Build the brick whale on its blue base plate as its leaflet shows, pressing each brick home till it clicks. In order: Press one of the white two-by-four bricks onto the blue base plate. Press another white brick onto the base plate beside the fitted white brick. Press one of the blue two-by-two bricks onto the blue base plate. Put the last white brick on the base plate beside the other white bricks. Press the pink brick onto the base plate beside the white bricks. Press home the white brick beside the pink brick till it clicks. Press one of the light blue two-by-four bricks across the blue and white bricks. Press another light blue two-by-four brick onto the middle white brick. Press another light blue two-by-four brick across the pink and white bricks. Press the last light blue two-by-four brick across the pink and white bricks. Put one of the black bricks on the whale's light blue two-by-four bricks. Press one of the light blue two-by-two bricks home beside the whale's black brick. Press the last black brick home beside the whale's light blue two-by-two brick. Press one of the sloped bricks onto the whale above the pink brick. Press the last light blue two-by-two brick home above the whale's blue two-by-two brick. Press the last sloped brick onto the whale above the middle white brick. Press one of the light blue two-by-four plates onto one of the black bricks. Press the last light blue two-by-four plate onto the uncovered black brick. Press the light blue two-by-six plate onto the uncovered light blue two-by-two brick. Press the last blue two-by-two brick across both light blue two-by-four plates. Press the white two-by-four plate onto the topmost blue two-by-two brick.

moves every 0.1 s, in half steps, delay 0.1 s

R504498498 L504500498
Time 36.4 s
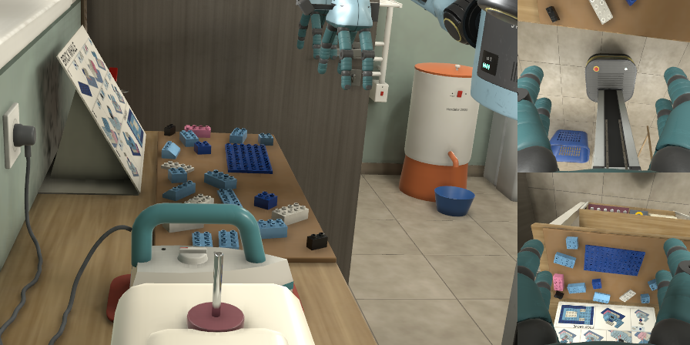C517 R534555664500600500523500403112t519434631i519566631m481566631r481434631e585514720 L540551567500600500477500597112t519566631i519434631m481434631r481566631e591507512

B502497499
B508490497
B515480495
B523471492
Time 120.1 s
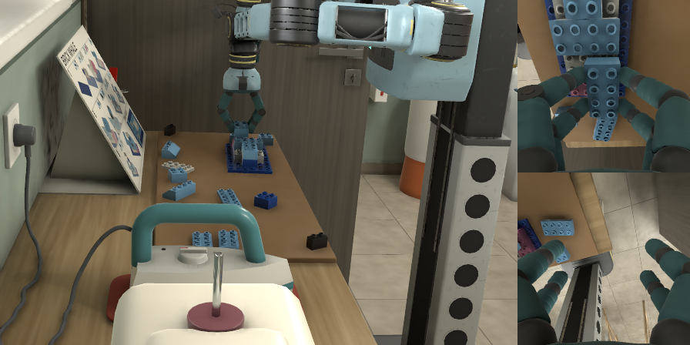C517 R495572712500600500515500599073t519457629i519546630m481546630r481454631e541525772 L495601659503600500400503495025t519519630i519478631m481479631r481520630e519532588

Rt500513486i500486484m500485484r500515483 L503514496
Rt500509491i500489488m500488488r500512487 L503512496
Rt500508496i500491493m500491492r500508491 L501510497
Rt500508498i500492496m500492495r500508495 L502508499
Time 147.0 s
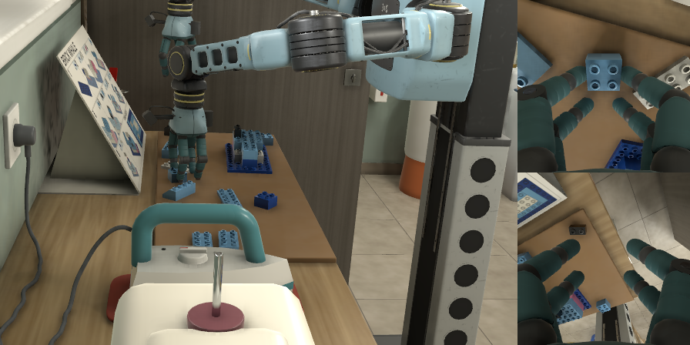C517 R454579703500600500533500594043t519470631i519530631m481530631r481470631e515523749 L469612607500600500464500593028t519522631i519478632m481482631r481517631e527537560

Lt500474487i500538477m500533480r500467479
Li500538478m500523485r500478485
Lt499473488i500540476m500523486r500478486
Li500541476m500522486
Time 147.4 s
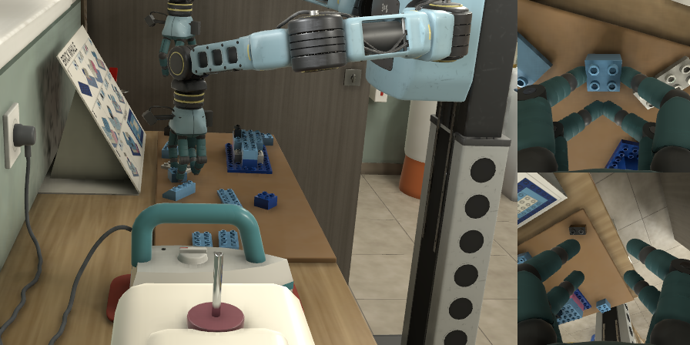C517 R454579703500600500533500594043t519470631i519530631m481530631r481470631e515523749 L469612607500600500464500593025t519520630i519479631m481494625r481504625e527537560

hold
hold
hold
hold
L505486502
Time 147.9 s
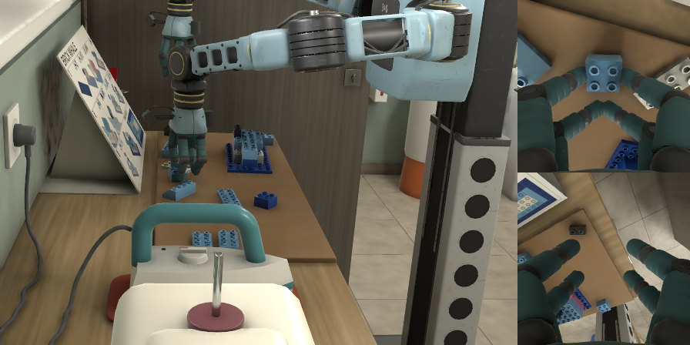C517 R454579703500600500533500594043t519470631i519530631m481530631r481470631e515523749 L469612607500600500464500593025t518520630i519479631m481494626r481504625e527537560

L508462507500502500500
L520438524500506500500
L539422550500510500500
L556418577500514500500
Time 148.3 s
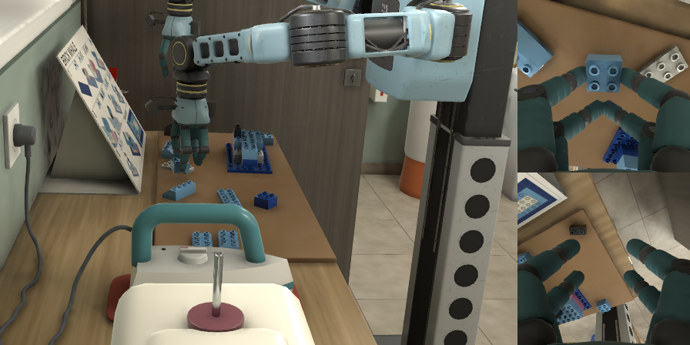C517 R454579703500600500533500594043t519470631i519530631m481530631r481470631e515523749 L471606610499600500466500594025t518520630i519479631m481494626r481504625e528535560

L569422596499516498500
L576432606499518498500
L581440610499518498500
L582448614501518497500
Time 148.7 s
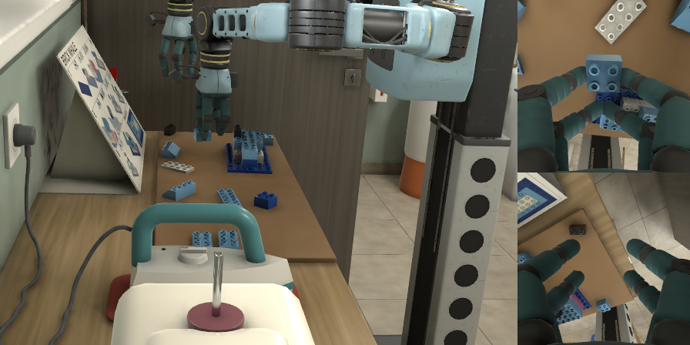C517 R454579703500600500533500594043t519470631i519530631m481530631r481470631e515523749 L482593625499600500474500597025t518520630i519479631m481494626r481504625e527529562

L586456616501518497500
L587470618502518499500e475482569
L587490618500518500500e475488578
L575514602500518500500e479498576
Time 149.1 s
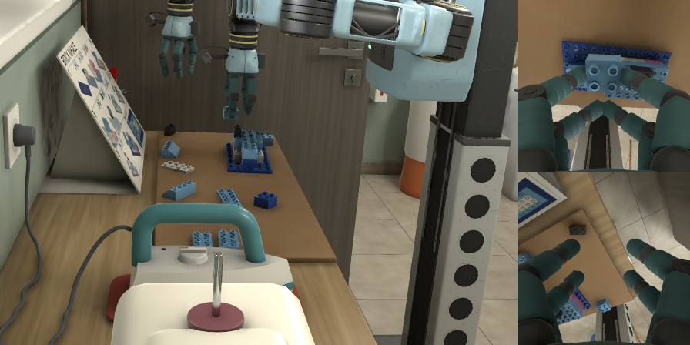C517 R454579703500600500533500594043t519470631i519530631m481530631r481470631e515523749 L495587644499600500484500599025t518520630i519479631m481494626r481504625e523525571

L555538574502514499500
L534544544502510499500i499541476
L517532518i499541476
Li499541476
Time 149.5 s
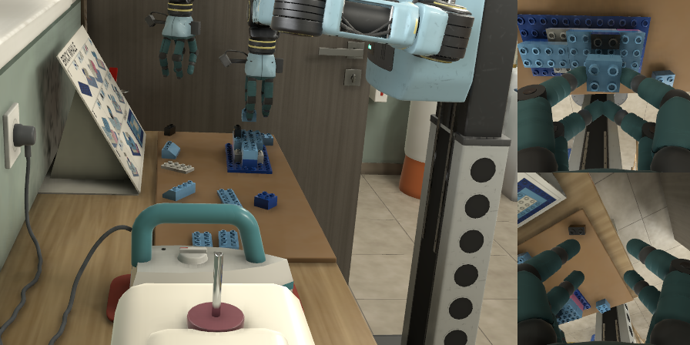C517 R454579703500600500533500594043t519470631i519530631m481530631r481470631e515523749 L504592656500600499492501600024t518520630i519479631m481494626r481504625e520526582

Li498541476
Li498541476
Lt501474489i498541476
Li498541476
L501498497498498501500i498541476
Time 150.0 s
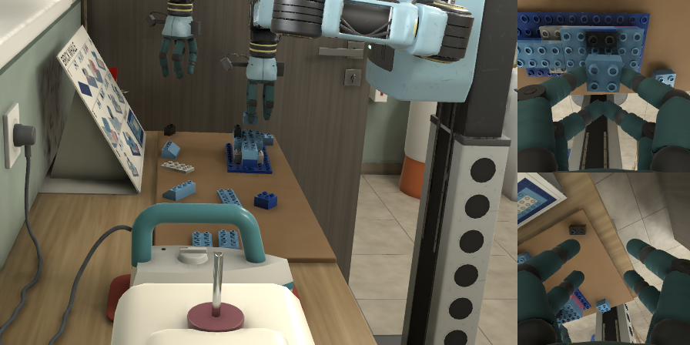C517 R454579703500600500533500594043t519470631i519530631m481530631r481470631e515523749 L504593657500600500492500600025t518520630i519479631m481494626r481504625e520527582

L500500496496496502500t500474488i498541475
L500506496i498541475
L501516497496498502500i498541475
L502522499i498541475
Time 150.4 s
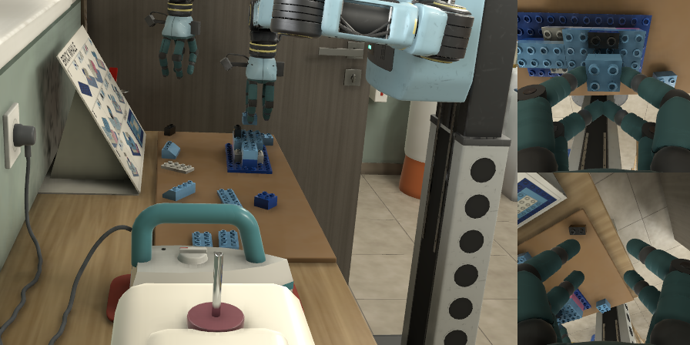C517 R454579703500600500533500594043t519470631i519530631m481530631r481470631e515523749 L504593656499600499491501600025t519520630i519479631m481494626r481504625e520527583

L502526499i498541475
L501524497i498541475
L501520497i498541475
L501514497i498541475
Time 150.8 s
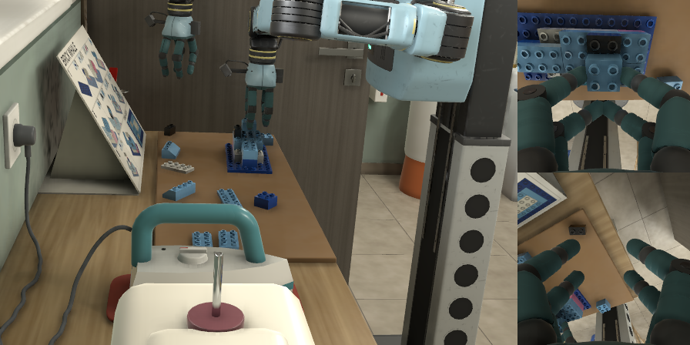C517 R454579703500600500533500594043t519470631i519530631m481530631r481470631e515523749 L504597656499600497491502600025t519520630i519479631m481494626r481504625e519528584

L502510499i498541475
L502510499i498541475
L502508499i498541475
Li498541475
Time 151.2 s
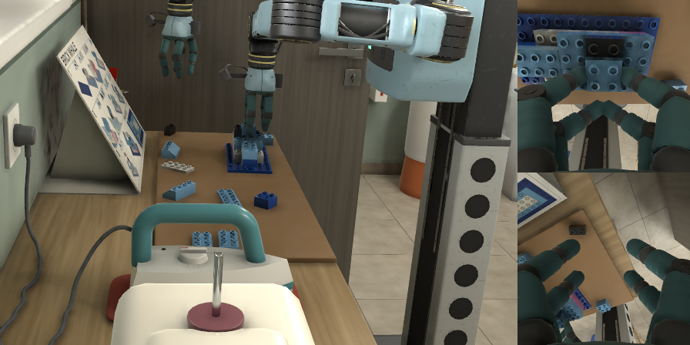C517 R454579703500600500533500594043t519470631i519530631m481530631r481470631e515523749 L504600656499600497491502600025t519520630i519479631m481494626r481504625e519530584

Li498541475
Li498541475
Li498541475
Li498541475
Li498541475
L502506499i498541475
L502514499i498541475
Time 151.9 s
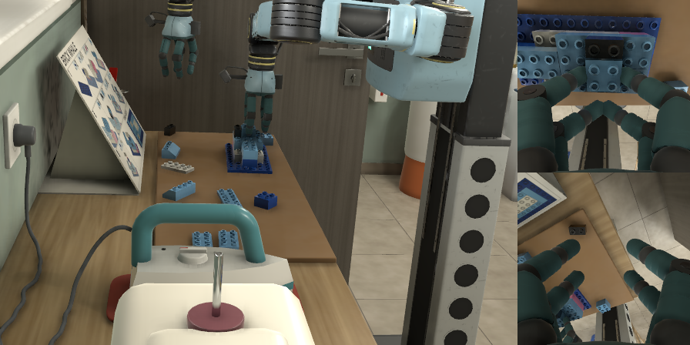C517 R454579703500600500533500594043t519470631i519530631m481530631r481470631e515523749 L504600656499600497491502600025t519520630i519479631m481494626r481504625e519530584

L502520499i498541475
L501524497t500474489i498541475
L501522497i498541475
Lt500474488i500540476
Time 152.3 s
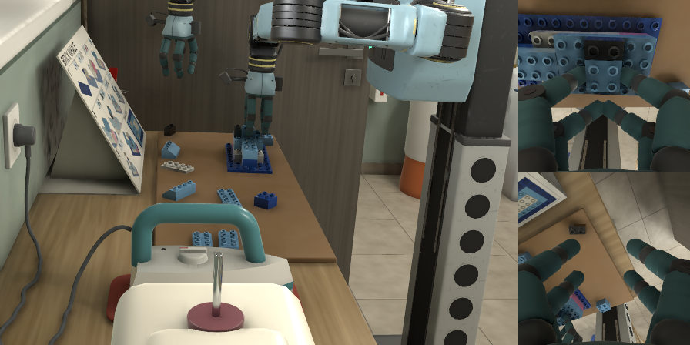C517 R454579703500600500533500594043t519470631i519530631m481530631r481470631e515523749 L504601656498600497491502600024t519520630i519479631m481494626r481504625e519530584

L501514497
L501506497
L501502497
hold
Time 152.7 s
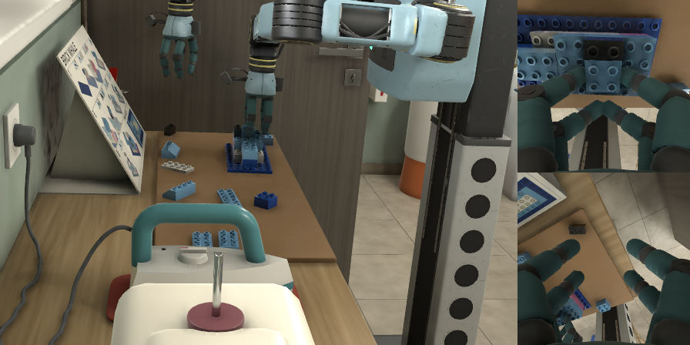C517 R454579703500600500533500594043t519470631i519530631m481530631r481470631e515523748 L504602656497600497491502600024t519520629i519479631m481494626r481504625e519530584

hold
hold
R502472499 L503500496t500486496i500523492m500512494r500488494
R503444496 Lt500499500i500499500m500501500r500501500
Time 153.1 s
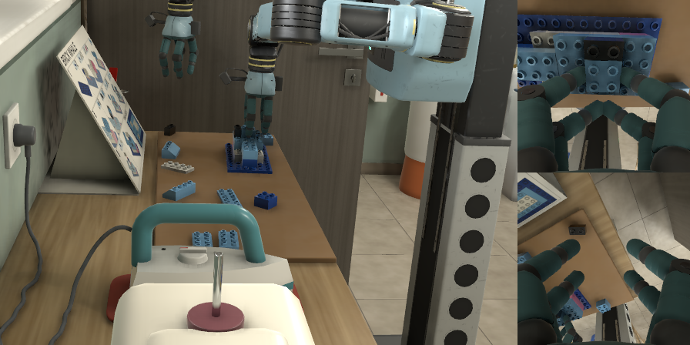C517 R454579703500600500533500594043t519470631i519530631m481530631r481470631e515523748 L504601656498600498491502600024t519520630i519479631m481494626r481504625e519530584

R504410485 L501498497t500502500i500498500m500498500r500502500
R507406472 L502494499t500504500i500496500m500496500r500504500
R509464458e487480473 L503468496504500498500t500511500i500490499m500484502r500516502
R509542449e484506476 L501438493505494497500t500526500i500477499m500469504r500531504
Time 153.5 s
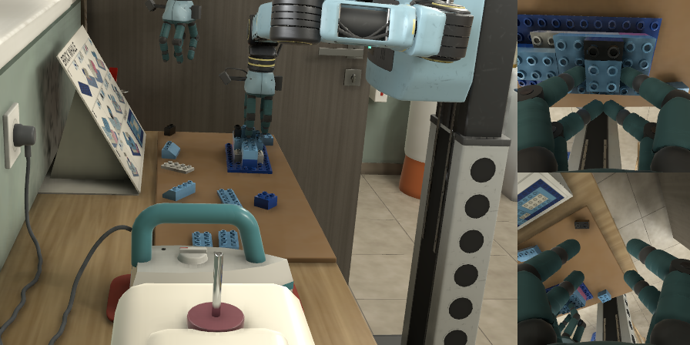C517 R454568701499600500533500594043t519470631i519530631m481530631r481470631e515519747 L504601656499600497491502600030t519522630i519476631m481492626r481507626e519530584

R509606449 L491412476505468497500t500522501i500479500m500467504r500533505
R509636454 L475408452504436498500t500514501i500485500m500474503r500526503
R508646461 L459430422502408499500i500494500r500515501
R509646467 L447462397500392500500m500493500r500508500
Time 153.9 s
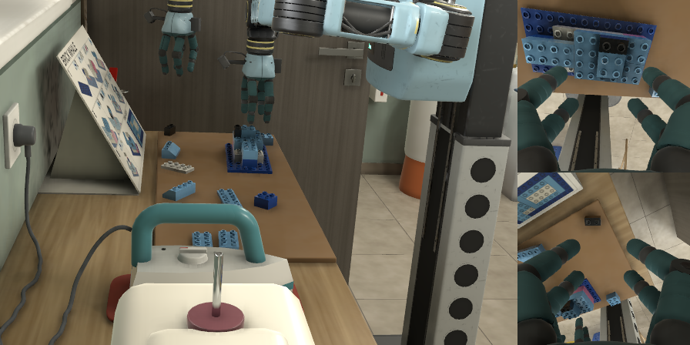C517 R455579693500600501533499594044t519470631i519530631m481530631r481470631e512522744 L502589653500600500476500597074t519546631i519456631m481461631r481538631e521525579

R508628474 L437490381500384500500
R507604481 L435510376499382498500
R505566491 L435522376499382498500m500499500
L436528378499382498500
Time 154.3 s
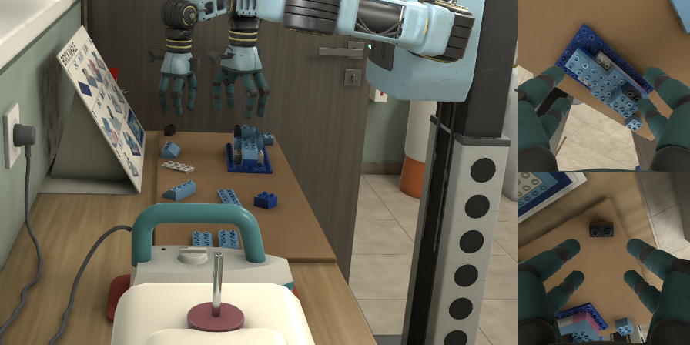C517 R455601689500600501533499594044t519470631i519530631m481530631r481470631e510530740 L492585636500600501423499564076t519546631i519454631m481455631r481545631e525523566

L436534378498382501500
L438538379498382501500
L438542379498382501500e521514466
L437546381498382501500
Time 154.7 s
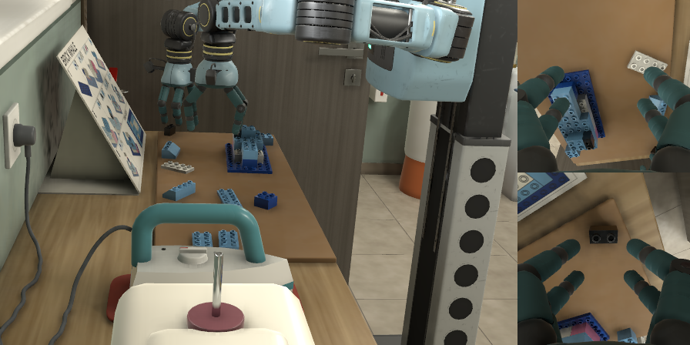C517 R455605688500600500533500594044t519470631i519530631m481530631r481470631e510532740 L481591616500600501400500501076t519546631i519454631m481454631r481545631e530526557

L438548383498382501500
L441552389498384501500
L450550404498398501500
L462546425498418501500
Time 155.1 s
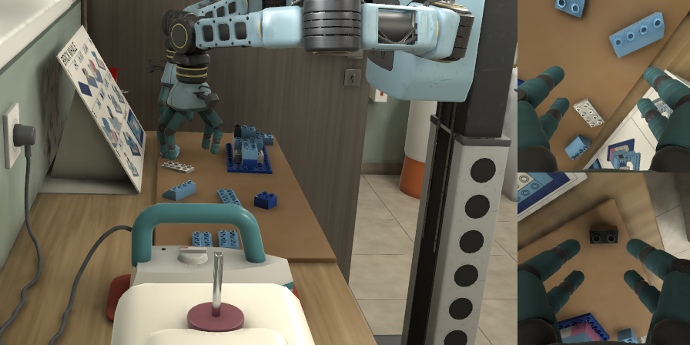C517 R455605688500600500533500594044t519470631i519530631m481530631r481470631e510532740 L470599596500600501421501438076t519546631i519454631m481454631r481545631e532529553

L476532454499448503500
hold
hold
hold
